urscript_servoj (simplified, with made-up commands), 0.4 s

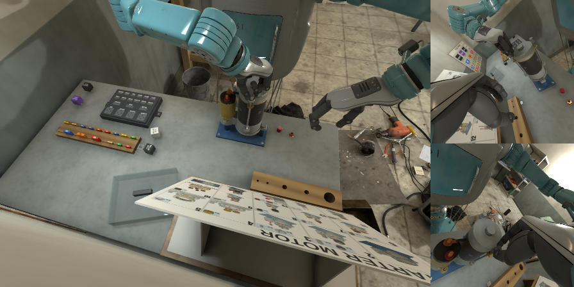R joints 102 10 -85 76 124 -77 -59, 436 58 253, -1 1 -100, -55 83 1, 0, tips 15 35 124, 16 58 125, 6 44 73. L joints 105 60 -86 95 119 -71 -43, 495 249 262, 0 0 -100, -24 97 0, 36, tips 15 -21 124, 24 -72 125, 6 -72 125. Torso joints 289. Base. Camera 847 83 668, -49 -16 -85, -26 97 -4
right: servoj([1.7841, 0.1702, -1.4764, 1.3237, 2.1711, -1.3394, -1.0293])
right: rq_move(254)
right: set_thumb([0.015, 0.035, 0.124])
right: set_index([0.016, 0.058, 0.125])
right: set_middle([0.006, 0.044, 0.073])
left: servoj([1.8309, 1.0504, -1.5062, 1.6546, 2.0719, -1.2466, -0.7550])
left: rq_move(159)
left: set_thumb([0.015, -0.021, 0.124])
left: set_index([0.024, -0.072, 0.125])
left: set_middle([0.006, -0.072, 0.125])
set_torso([0.289])
set_base([0.000, 0.000, 0.0000])

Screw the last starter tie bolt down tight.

right: servoj([1.9917, 0.3603, -1.7137, 1.7824, 1.7911, -0.8142, 0.0460])
right: rq_move(255)
right: set_thumb([0.017, 0.044, 0.121])
right: set_index([0.018, 0.046, 0.122])
right: set_middle([0.006, 0.044, 0.069])
left: servoj([1.8298, 1.0485, -1.5072, 1.6530, 2.0709, -1.2460, -0.7549])
left: rq_move(158)
left: set_thumb([0.016, -0.021, 0.124])
left: set_index([0.023, -0.072, 0.125])
set_base([0.000, 0.000, -0.0002])
